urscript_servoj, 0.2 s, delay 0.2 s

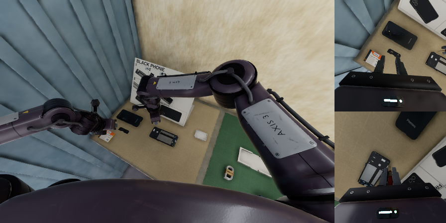R joints 93 -15 -121 62 -63 17 -117, 479 108 916, 0 -1 -100, 95 31 0, 10. L joints 71 89 -91 133 -53 -33 -52, 404 322 971, 45 4 -89, 9 -100 0, 30. Torso joints 811. Base. Head 5 54. Camera 128 10 1513, 58 5 -81, 9 -100 0
servoj([1.6305, -0.2656, -2.1159, 1.0845, -1.0917, 0.3014, -2.0466]) # right
rq_move(231) # right
servoj([1.2346, 1.5590, -1.5944, 2.3258, -0.9311, -0.5732, -0.9054]) # left
rq_move(186) # left
set_torso([0.811])
set_base([0.000, 0.000, 0.0000])
set_head([0.0886, 0.9424])

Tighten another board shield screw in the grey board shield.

servoj([1.6757, -0.2941, -2.1807, 1.0886, -1.0293, 0.3731, -2.4429]) # right
rq_move(255) # right
servoj([1.2413, 1.5611, -1.5877, 2.3306, -0.9457, -0.5674, -0.8964]) # left
set_torso([0.808])
set_base([0.000, 0.000, -0.0003])
set_head([0.0911, 0.9425])
